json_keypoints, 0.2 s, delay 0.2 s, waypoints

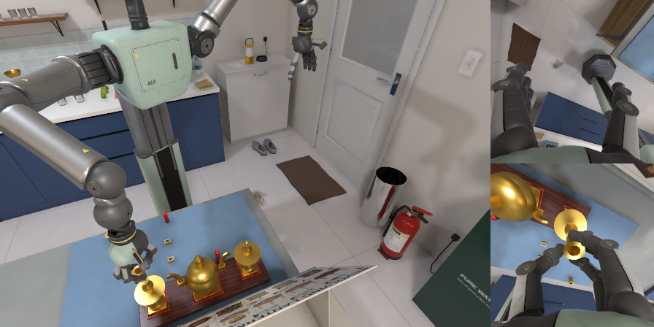R 562 -444 250, 0 -6 -100, 4 -100 6, 26, tips 0 -20 144, 23 3 145, 0 24 146, -23 0 145. L 456 471 517, 0 0 -100, 0 -100 0, 126, tips 0 76 145, 23 -74 147, 0 -74 147, -23 -74 147. Base. Camera 1035 -498 906, -54 56 -63, 74 68 -3
{"right": {"points": [561.7, -437.1, 369.3, 561.4, -421.0, 248.2, 563.0, -466.7, 250.8], "thumb": [0.0, -19.8, 144.1], "index": [23.0, 3.3, 144.8], "middle": [0.0, 23.7, 146.5], "ring": [-23.0, 0.5, 145.0]}, "left": {"points": [456.2, 470.9, 637.0, 455.9, 397.8, 517.1, 456.0, 543.9, 517.0], "thumb": [0.0, 75.7, 144.9], "index": [23.0, -74.1, 146.5], "middle": [0.0, -74.1, 146.5], "ring": [-23.0, -74.1, 146.5]}, "base": [0.0, 0.0, 0.000]}

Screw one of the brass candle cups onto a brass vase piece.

{"right": {"points": [561.5, -436.7, 355.3, 561.7, -428.1, 234.6, 562.8, -459.6, 236.5], "thumb": [0.0, -12.0, 140.9], "index": [23.0, 3.2, 144.9], "middle": [0.0, 11.9, 142.7], "ring": [-23.0, 0.6, 145.4]}, "left": {"points": [455.6, 471.8, 636.6, 455.4, 398.6, 516.7, 455.5, 544.7, 516.5]}, "base": [-0.1, 0.3, 0.000]}
